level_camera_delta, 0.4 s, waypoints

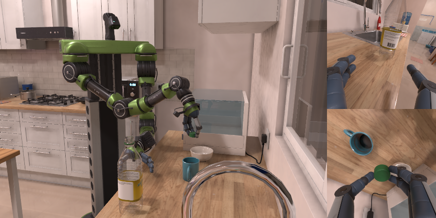R 140 367 1187, 15 98 10, -46 -2 89, 29, tips 0 -23 145, 12 24 147, -12 21 146. L -115 480 1052, 17 24 -96, -98 -6 -19, 115, tips 0 67 145, 12 -65 147, -12 -66 147. Camera 558, 0 21 98, 100 0 0

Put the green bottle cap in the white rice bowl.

R545546597499496499485t500508498i500492498m500496499 L500514515500497501501t500500500i500500500m500501500
